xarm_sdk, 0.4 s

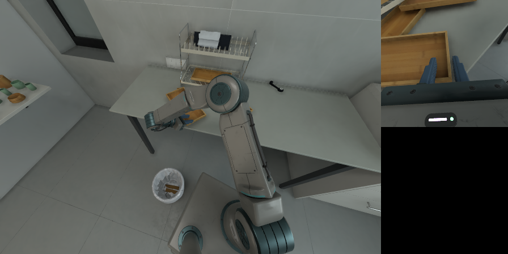R 384 413 846, 76 -40 -52, -50 -86 -8, 30. Base. Head 29 55. Camera -13 185 1413, 50 28 -82, 48 -88 0
arm.set_servo_cartesian([383.6, 412.8, 845.7, -171.3, -58.4, -37.7])
arm.set_gripper_position(233)
base.move(0.0, 0.0, 0.0)
head.move(28.9, 54.8)

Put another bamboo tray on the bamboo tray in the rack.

arm.set_servo_cartesian([382.5, 407.5, 837.1, -171.3, -58.5, -37.3])
head.move(28.8, 54.8)
